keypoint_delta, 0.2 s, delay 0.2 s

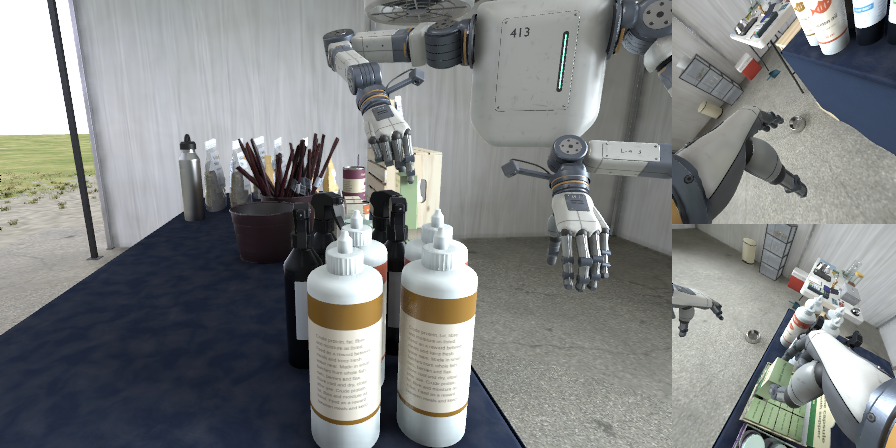R 132 94 746, 26 97 1, 8 -1 -100, 25, tips 17 20 124, 15 74 126, 6 45 62, -10 43 56, -22 41 51. L 400 257 660, 0 100 0, 22 0 98, 96, tips 15 12 123, 21 -106 124, 4 -106 125, -13 -107 122, -28 -104 102. Camera 1079, 0 25 97, 100 1 0

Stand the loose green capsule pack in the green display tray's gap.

R501521500497500484495501514t501509498i501491499m500500500r500500500l501499501
